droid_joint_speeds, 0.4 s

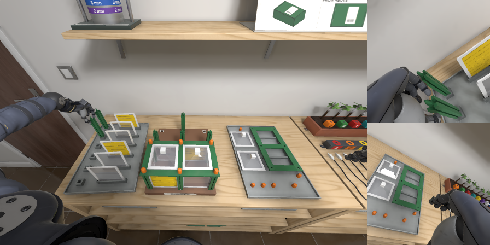R joints 43 99 -32 131 78 -65 41, 421 -370 350, 0 0 -100, 100 0 0, 96, tips 15 -12 123, 21 106 124, 4 106 125, -13 107 122, -28 104 102. L joints 58 83 -73 64 93 -38 1, 501 693 177, 0 -1 -100, -94 -35 0, 22, tips 15 -21 124, 15 -73 126, 7 -43 74, -10 -40 66, -21 -39 59. Torso joints 838. Base. Head 18 44. Camera 128 26 694, 68 22 -70, 31 -95 0

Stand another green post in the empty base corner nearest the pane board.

[0.00, 0.00, 0.00, 0.00, 0.00, 0.00, 0.00, 0.00, 0.000, 0.000, 0.000, 0.000, 0.000, 0.000, 0.000, 0.000, 0.000, 0.000, 0.000, 0.000, 0.000, 0.000, 0.000, -0.04, -0.03, -0.01, -0.04, 0.03, 0.05, -0.03, 0.91, 0.000, -0.016, 0.000, 0.000, 0.015, 0.000, 0.000, 0.000, 0.000, 0.000, 0.000, 0.000, 0.000, 0.000, 0.000, 0.000, 0.000, 0.000, 0.000, 0.00, 0.00]
